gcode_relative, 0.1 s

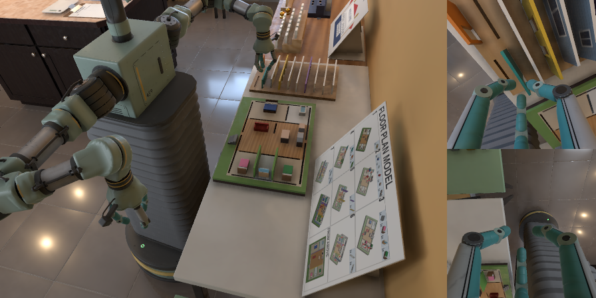R 280 -431 210, 0 0 -100, -91 42 0, 44, tips 0 -30 147, 26 15 147, -26 15 147. L 327 535 105, 4 0 -100, 99 10 4, 23, tips 0 20 147, 17 -10 147, -17 -10 147. Base. Camera 726 -774 928, -32 64 -70, 92 38 -8

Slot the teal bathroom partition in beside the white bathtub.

T1 G91 G1 X0.0 Y0.0 Z0.0 A0.0 B0.0 C0.0 S43.6
T2 G91 G1 X-0.5 Y1.5 Z-1.7 A0.0 B0.0 C0.0 S23.1
